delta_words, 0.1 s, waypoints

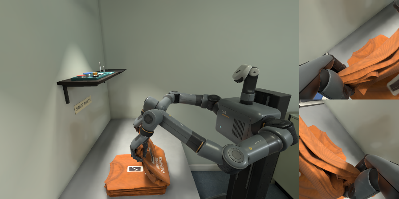R -51 474 802, 24 94 23, -97 24 2, 1, tips 17 34 125, 24 54 126, 6 50 126, -13 47 121. L -43 478 591, 26 97 1, 96 -26 4, 3, tips 16 -40 122, 25 -59 124, 6 -60 124, -13 -54 121. Base. Camera 722, -1 29 96, 100 2 0

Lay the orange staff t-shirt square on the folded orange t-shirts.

R left 17 down 14 tipright 4 close 1t501517495i499489496m500493497r500501500 L left 17 down 13 near 1 tipright 4 close 3t504478490i498516494m500507497r500499500 B500500500
